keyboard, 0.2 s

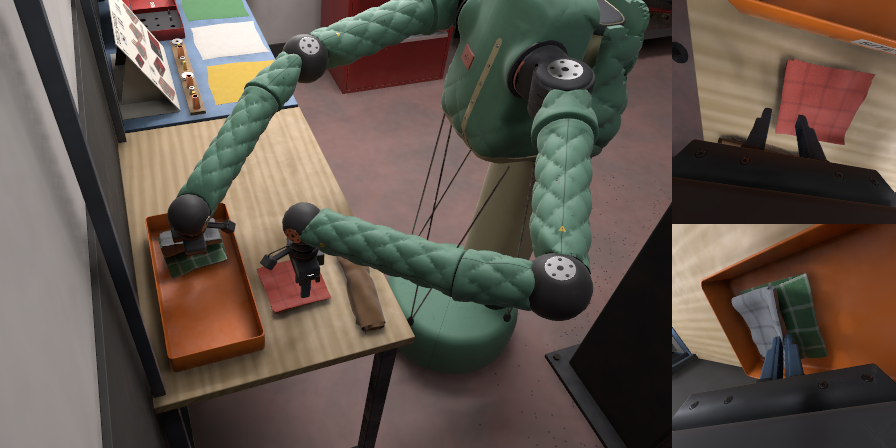R -294 1083 967, -14 90 42, 28 44 -85, 5. L -22 1079 842, 0 100 1, -31 -1 95, 34. Base. Camera 2011, 4 72 70, 100 -5 0

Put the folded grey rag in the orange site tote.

R> d2 f10 s5 i1 x5
